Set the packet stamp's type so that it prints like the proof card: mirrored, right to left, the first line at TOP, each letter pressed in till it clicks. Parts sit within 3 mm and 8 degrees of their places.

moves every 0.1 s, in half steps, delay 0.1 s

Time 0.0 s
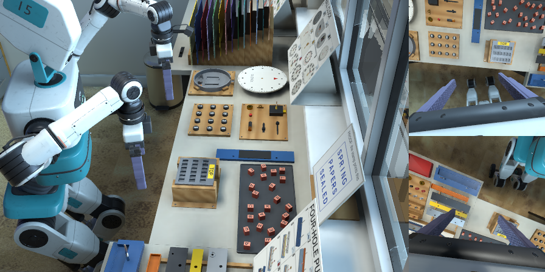C538 R447721493500600500486500599128e388678454 L460719593500600500513500401128e409665647

hold
B504500498
B514500492
B527500483
B540499475
R502502498 L504502499 B550498469
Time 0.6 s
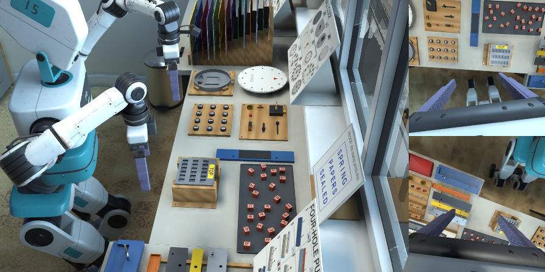C538 R452721490500600500490500599128e390678454 L468719590501600500510500400128e417665647

B557498465
B561498463
B561498463
B558498464
B552499468
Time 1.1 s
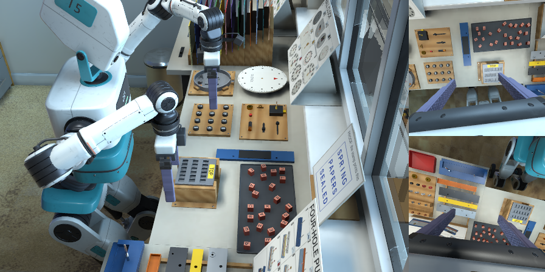C538 R472721479500600500503500600128e405678452 L501719576500600500496500400128e456665639

B543499473
B532499480
B519499488
R498498502 L496498501
hold
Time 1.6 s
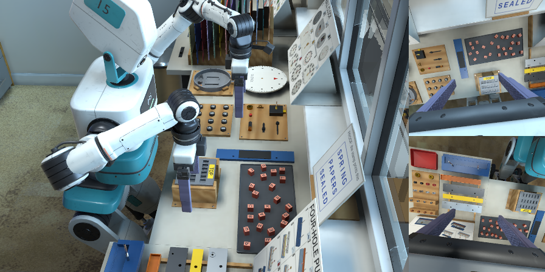C538 R482721472500600500511500599128e414678449 L519720566500600500488500401128e483665631

L498498502
hold
R502502498
hold
hold
L499506514
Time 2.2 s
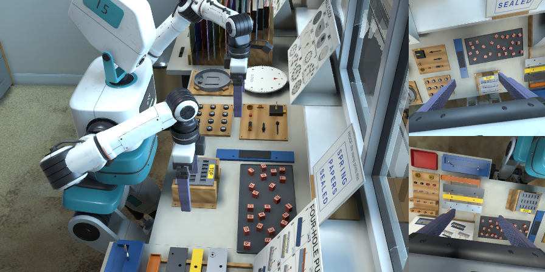C538 R481721472500600500511500599128e414678449 L518719566500600500488500401128e483665631

L498516534
L493530568
L490542596e493506600
L490548610e485512611
L489550614e481522610
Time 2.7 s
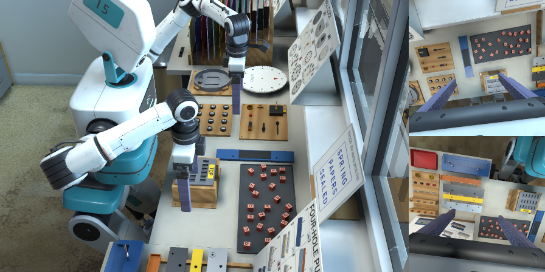C538 R482721472500600500511500599128e414678449 L517726580501600500488500401128e482666646

L491552614e476530605
L491552614e471534600
L489550614e467540598
L488550616e462548593
L490550616e457554588
